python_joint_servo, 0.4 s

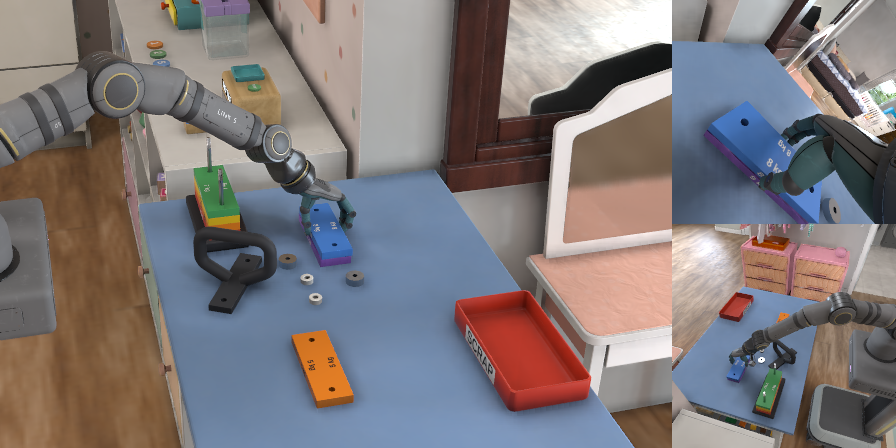R joints -22 68 -8 61 -18 18 37, 659 172 29, -1 0 -100, 100 0 -1, 50, tips 13 9 105, 20 72 105, 6 72 105. Torso joints 553. Base. Camera 202 -1485 1081, 24 82 -52, 96 -27 2
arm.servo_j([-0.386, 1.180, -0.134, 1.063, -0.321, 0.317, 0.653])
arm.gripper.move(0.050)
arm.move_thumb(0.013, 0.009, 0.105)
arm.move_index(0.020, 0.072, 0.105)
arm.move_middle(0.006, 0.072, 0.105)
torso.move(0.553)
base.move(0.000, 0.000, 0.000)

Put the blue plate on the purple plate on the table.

arm.servo_j([-0.386, 1.182, -0.131, 1.059, -0.321, 0.325, 0.651])
arm.gripper.move(0.058)
arm.move_thumb(0.013, 0.004, 0.104)
arm.move_index(0.020, 0.077, 0.105)
arm.move_middle(0.006, 0.077, 0.105)
